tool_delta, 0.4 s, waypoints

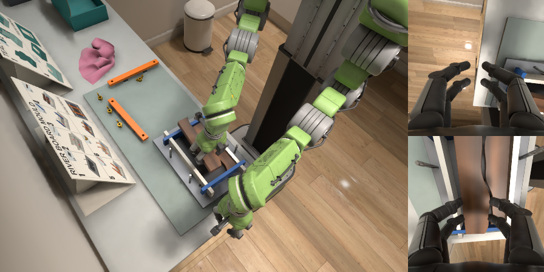R 75 859 455, -4 100 6, 84 0 54, 45, tips 18 -30 146, 18 31 146, -18 30 146, -18 -30 146. L 138 842 220, 0 100 0, -68 0 73, 20, tips 19 18 147, 18 -18 147, -18 -18 146, -18 17 146. Base. Camera 1789, 6 85 52, 100 -7 0

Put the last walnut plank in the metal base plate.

R484502507500500491485t500519494i500473491m500474492r500526492 L500501500500500500499t500500499i500500500m500500500r500500500 B500500500
